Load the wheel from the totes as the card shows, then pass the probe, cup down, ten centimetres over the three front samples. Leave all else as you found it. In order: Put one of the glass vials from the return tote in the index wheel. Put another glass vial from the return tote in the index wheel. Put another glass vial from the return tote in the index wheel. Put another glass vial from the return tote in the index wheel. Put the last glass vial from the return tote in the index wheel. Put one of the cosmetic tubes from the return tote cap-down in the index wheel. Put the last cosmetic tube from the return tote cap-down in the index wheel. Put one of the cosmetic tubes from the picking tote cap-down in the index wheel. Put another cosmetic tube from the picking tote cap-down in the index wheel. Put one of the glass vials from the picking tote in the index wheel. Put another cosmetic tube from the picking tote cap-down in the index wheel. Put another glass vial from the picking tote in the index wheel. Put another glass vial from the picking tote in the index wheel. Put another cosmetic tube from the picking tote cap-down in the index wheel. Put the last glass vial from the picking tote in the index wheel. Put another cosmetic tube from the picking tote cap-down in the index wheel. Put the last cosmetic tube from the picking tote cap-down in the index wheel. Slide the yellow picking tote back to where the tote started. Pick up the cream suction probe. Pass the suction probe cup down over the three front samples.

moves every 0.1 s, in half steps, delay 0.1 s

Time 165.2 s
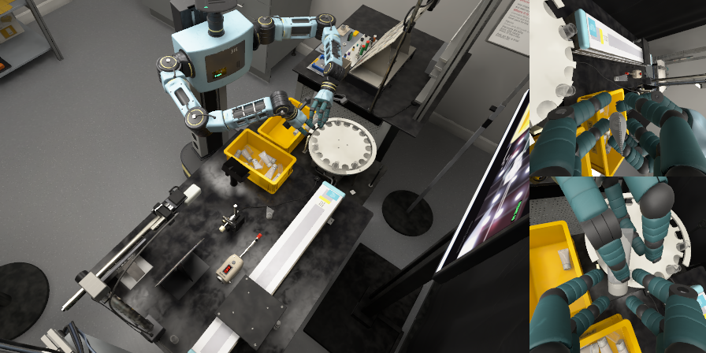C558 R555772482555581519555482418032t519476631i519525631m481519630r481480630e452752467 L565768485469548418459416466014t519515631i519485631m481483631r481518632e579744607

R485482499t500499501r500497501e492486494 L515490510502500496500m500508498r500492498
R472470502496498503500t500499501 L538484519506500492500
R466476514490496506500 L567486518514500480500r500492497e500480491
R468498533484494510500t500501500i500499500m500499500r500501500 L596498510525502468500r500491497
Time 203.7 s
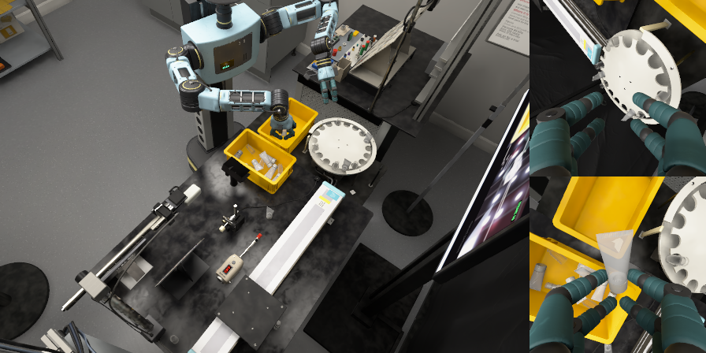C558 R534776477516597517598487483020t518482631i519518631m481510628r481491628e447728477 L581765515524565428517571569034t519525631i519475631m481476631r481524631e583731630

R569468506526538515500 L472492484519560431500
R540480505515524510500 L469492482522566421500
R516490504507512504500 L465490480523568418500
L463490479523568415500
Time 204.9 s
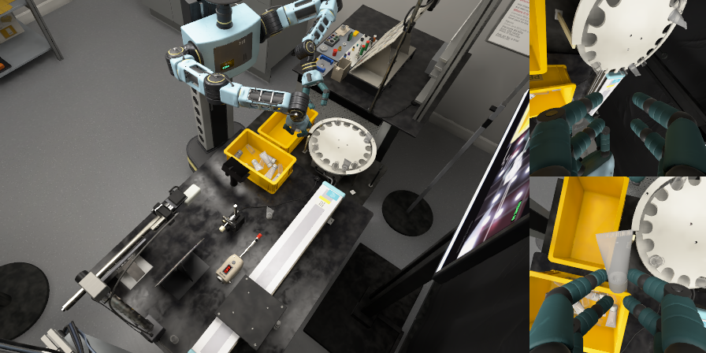C558 R546771478512595529592500461021t518481631i519518631m481514630r481487630e468729488 L566761504527558423583446488034t519525631i519475631m481476631r481524631e581718617

L467490481526562412500e490476466
L467492481526560412500e487474464
L468492479524558416500e481466466
L469498478520550429500e480466465
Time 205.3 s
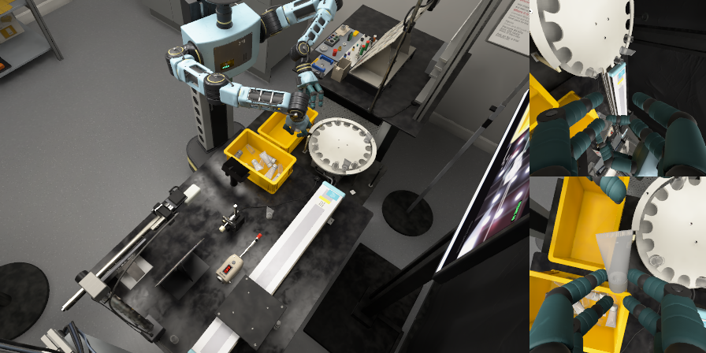C558 R546771478512595529592500461021t518481631i519518631m481514630r481487630e467729488 L561760501528555422534418454034t519525631i519475631m481476631r481524631e579712611

L471504474514538445500
L474516467509524464500
L476524463505514480500
L483520471
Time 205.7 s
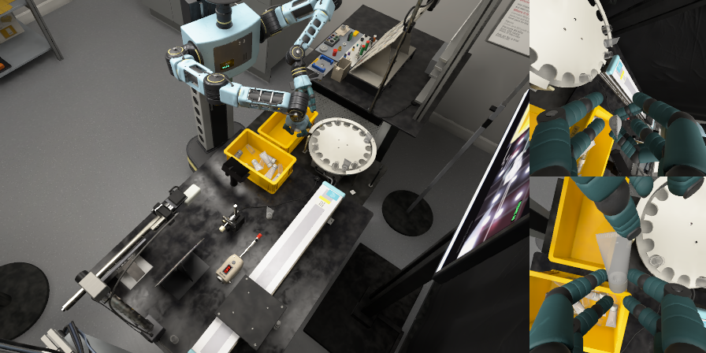C558 R546771478512595529592500461021t518481631i519518631m481514630r481487630e467729488 L556762496528554420496418443034t519525631i519475631m481476631r481524631e576707604

hold
hold
hold
hold
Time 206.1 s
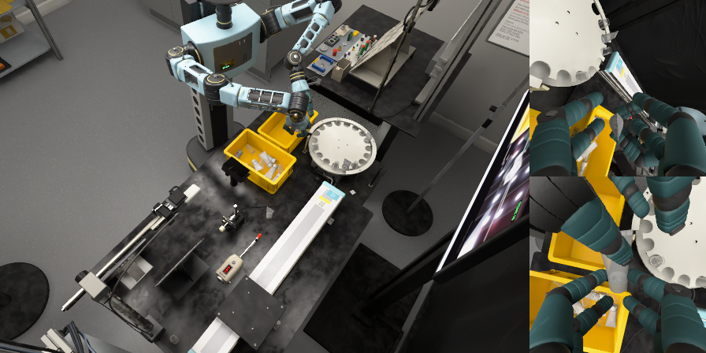C558 R546771478512595529592500461021t518481631i519518631m481514630r481487630e467729488 L555764493528554420493418443034t519525631i519475631m481476631r481524631e575707599

hold
hold
L498498499
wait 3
L491510491504494502500
L486520479507490504500
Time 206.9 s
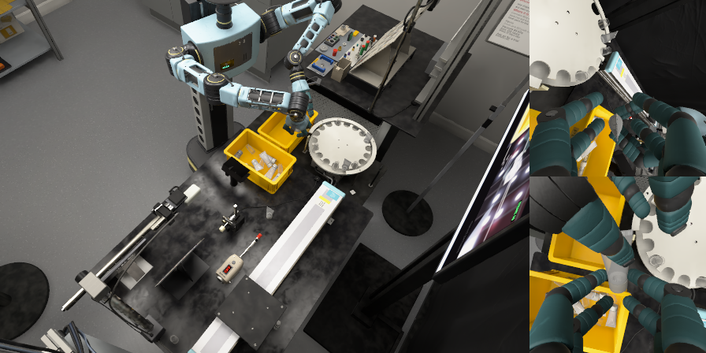C558 R546771478512595529592500461021t518481631i519518631m481514630r481487630e467729488 L555763492528554420494418443034t519525631i519475631m481476631r481524631e575707599

L481526470507490504500
L482524469
L488516480502498501500
L493506492
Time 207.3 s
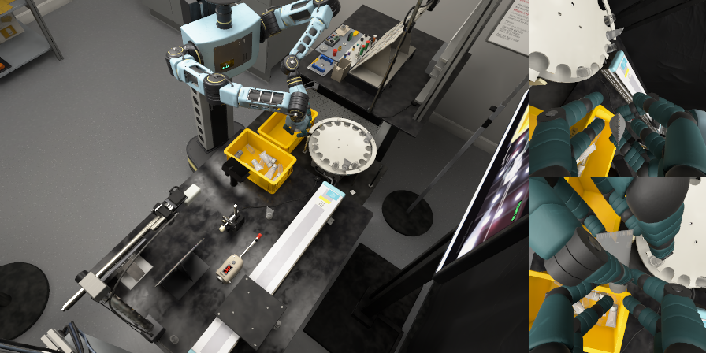C558 R546771478512595529592500461021t518481631i519518631m481514630r481487630e467729488 L553767488531557424498420440034t519525631i519475631m481476631r481524631e572707591

hold
Lt500495500i500505500m500506500r500495500
hold
Lt500495500i500505500r500495500
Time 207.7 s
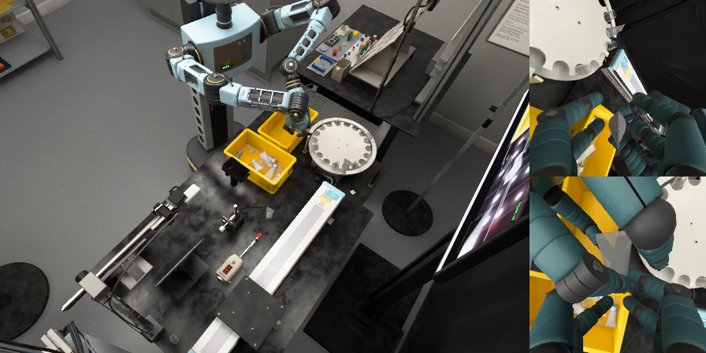C558 R546771478512595529592500461021t518481631i519518631m481514630r481487630e467729488 L552768487531557424498420439032t519524631i519476631m481476631r481524631e572707589

Lt500495500i500505500m500505500r500495500
Lt500496500i500505500r500496500
Lt500497499i500504499m500505498r500496499
Lt500495498i500508497m500510496r500492497
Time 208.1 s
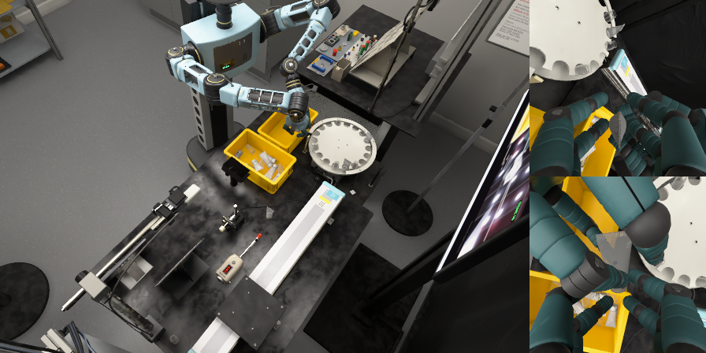C558 R546771478512595529592500461021t518481631i519518631m481514630r481487630e467729488 L552768487531557424498420439018t519517631i519483631m481482632r481518631e572707589

Li500507497m500511496r500491497
Lr500491497
Lm500509497
hold
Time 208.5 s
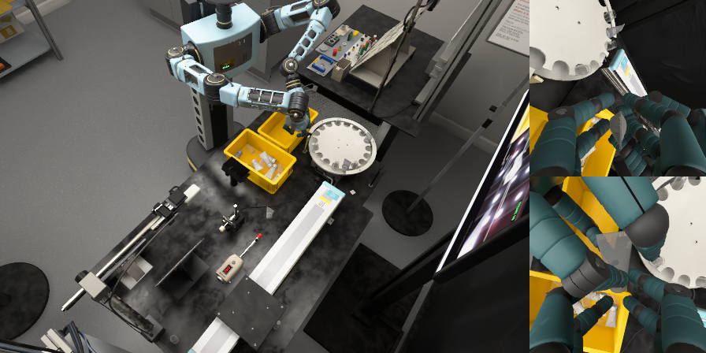C558 R546771478512595529592500461021t518481631i519518631m481514630r481487630e467729488 L552768487531557424498420439007t519512629i519490628m481483631r481518631e572707589

hold
Rt500501499i500498499
Rt500501500i500501500
Rt500498500i500502500m500502500r500498500
Rt500496500i500504500m500505500r500495500
Rt500494500i500506500m500507501r500491501
Ri500504500m500507501r500492501
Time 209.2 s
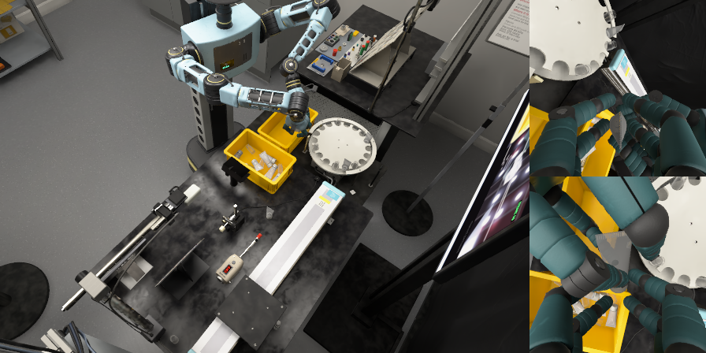C558 R546771478512595529592500461025t518480631i519520631m481516630r481485630e467729488 L552768487531557424498420439007t519512629i519490628m481483631r481518631e572707589

Rt500498500m500506501r500493501
hold
R494490499 L501494507499498502500
R489472490 L508484520497496505500
